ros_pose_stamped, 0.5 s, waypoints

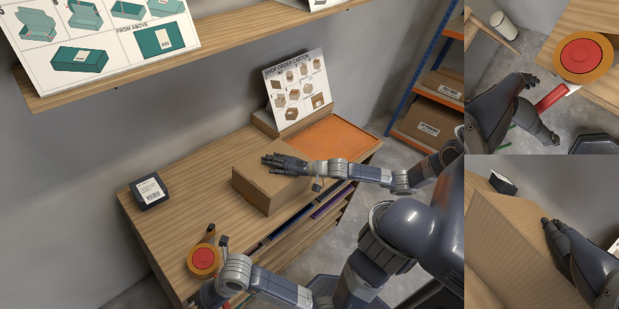R 514 36 80, 38 15 -91, 84 35 41, 31, tips 56 104 75, 27 144 96, 5 155 100, -18 145 97, -40 124 84. L 322 486 41, -9 -34 -94, -45 -83 34, 96, tips 15 18 120, 21 -112 121, 4 -113 122, -12 -113 118, -29 -110 98. Base. Camera 74 647 932, 55 -45 -70, -63 -78 0
right_pose: {position: {x: 0.5138, y: 0.0361, z: 0.0803}, orientation: {x: 0.544, y: 0.812, z: 0.174, w: 0.118}}
right_gripper: {position: 0.0305}
right_thumb: {thumb_x: 0.0558, thumb_y: 0.1037, thumb_z: 0.0747}
right_index: {index_x: 0.0268, index_y: 0.1439, index_z: 0.0957}
right_middle: {middle_x: 0.0046, middle_y: 0.1546, middle_z: 0.1001}
right_ring: {ring_x: -0.0177, ring_y: 0.1452, ring_z: 0.0974}
right_little: {little_x: -0.0401, little_y: 0.1239, little_z: 0.0843}
left_pose: {position: {x: 0.3217, y: 0.4863, z: 0.0412}, orientation: {x: 0.955, y: -0.235, z: -0.001, w: 0.179}}
left_gripper: {position: 0.0960}
left_thumb: {thumb_x: 0.0153, thumb_y: 0.0184, thumb_z: 0.1198}
left_index: {index_x: 0.0209, index_y: -0.1119, index_z: 0.1209}
left_middle: {middle_x: 0.0037, middle_y: -0.1125, middle_z: 0.1222}
left_ring: {ring_x: -0.0122, ring_y: -0.1131, ring_z: 0.1181}
left_little: {little_x: -0.0285, little_y: -0.1099, little_z: 0.0985}
base: {forward: 0.0000, left: 0.0000, turn_left: 0.000}

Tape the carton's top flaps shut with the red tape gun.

right_pose: {position: {x: 0.5129, y: 0.0356, z: 0.0749}, orientation: {x: 0.545, y: 0.814, z: 0.164, w: 0.113}}
right_gripper: {position: 0.0296}
right_thumb: {thumb_x: 0.0563, thumb_y: 0.1026, thumb_z: 0.0756}
right_index: {index_x: 0.0268, index_y: 0.1423, index_z: 0.0981}
right_middle: {middle_x: 0.0037, middle_y: 0.1525, middle_z: 0.1034}
right_ring: {ring_x: -0.0176, ring_y: 0.1449, ring_z: 0.0948}
right_little: {little_x: -0.0403, little_y: 0.1250, little_z: 0.0834}
left_pose: {position: {x: 0.3168, y: 0.4633, z: -0.0218}, orientation: {x: 0.956, y: -0.235, z: -0.001, w: 0.178}}
left_thumb: {thumb_x: 0.0154, thumb_y: 0.0177, thumb_z: 0.1200}
left_index: {index_x: 0.0209, index_y: -0.1113, index_z: 0.1213}
left_middle: {middle_x: 0.0037, middle_y: -0.1126, middle_z: 0.1225}
left_ring: {ring_x: -0.0122, ring_y: -0.1133, ring_z: 0.1181}
left_little: {little_x: -0.0285, little_y: -0.1100, little_z: 0.0985}
base: {forward: -0.0001, left: -0.0001, turn_left: 0.000}
